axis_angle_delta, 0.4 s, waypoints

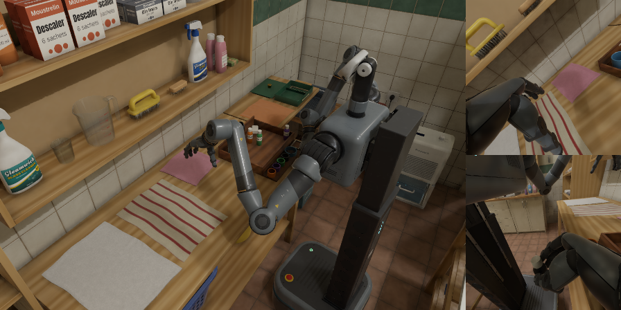R 217 -114 904, -67 7 -74, 11 99 0, 22, tips 17 27 123, 25 66 125, 6 65 124, -14 43 57. L 479 378 1084, 0 0 -100, -100 0 0, 96, tips 17 13 122, 29 -106 123, 6 -107 125, -18 -107 121. Base. Camera -316 1133 1969, 51 -60 -62, -77 -64 0

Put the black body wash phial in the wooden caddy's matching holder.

right position: 9.7 0.7 6.2; rotation: 0.15 0.91 -0.38 8.8; gripper: 0.7; thumb: 0.2 1.2 -0.3; index: -0.1 -0.8 -0.2; middle: 0.0 -0.4 -0.1; ring: 0.0 0.0 0.0
left position: 0.0 0.0 0.0
base: 0.0 0.0 0.0
